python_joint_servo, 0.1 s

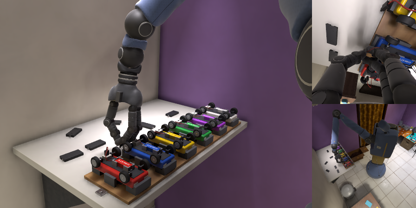R joints 1 129 -42 123 -26 20 -38, 438 -664 863, 12 17 -98, -91 41 -4, 0, tips 0 -5 175, 15 14 179, -15 4 175. Torso joints 588. Base. Camera 356 109 1231, -4 -95 -31, -100 3 3
arm.servo_j([0.020, 2.259, -0.732, 2.149, -0.460, 0.354, -0.664])
arm.gripper.move(0.000)
arm.move_thumb(0.000, -0.005, 0.175)
arm.move_index(0.015, 0.014, 0.179)
arm.move_middle(-0.015, 0.004, 0.175)
torso.move(0.588)
base.move(0.000, 0.000, 0.000)

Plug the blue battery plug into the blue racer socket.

arm.servo_j([0.002, 2.275, -0.741, 2.160, -0.422, 0.339, -0.839])
arm.move_thumb(0.000, 0.011, 0.167)
arm.move_index(0.015, -0.005, 0.171)
arm.move_middle(-0.015, -0.004, 0.171)
